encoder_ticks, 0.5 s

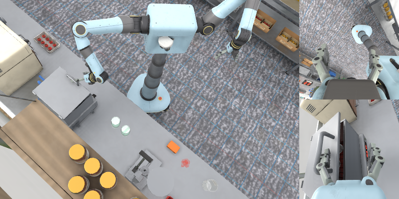R joints -41 104 117 53 -98 13, 236 -638 273, -30 -76 -57, -62 61 -49, 100. L joints 16 147 130 -34 72 -158, 267 331 559, 0 0 -100, 0 -100 0, 104. Torso joints 626. Camera 994 -391 1718, -36 16 -92, 10 99 13
1585,3226,3376,2648,938,2194,100,2227,3716,3526,1663,2867,246,104,626

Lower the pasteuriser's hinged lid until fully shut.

1471,3300,3372,2627,1041,2336,100,2225,3718,3525,1665,2866,245,104,626
